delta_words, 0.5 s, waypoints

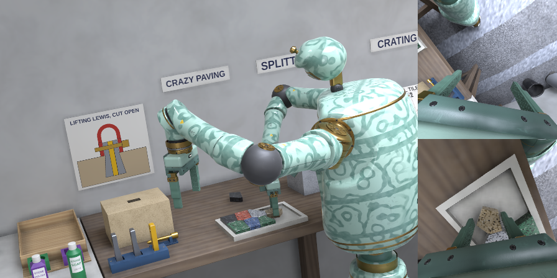R 131 776 1913, 0 100 0, 2 0 -100, 59. L -125 501 1407, 0 100 0, -36 0 -93, 110. Base. Camera 1608, -3 25 97, 99 14 0

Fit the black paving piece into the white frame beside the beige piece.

R left 16 up 34 away 30 cw 11 open 13 L tipaway 0 B500500500
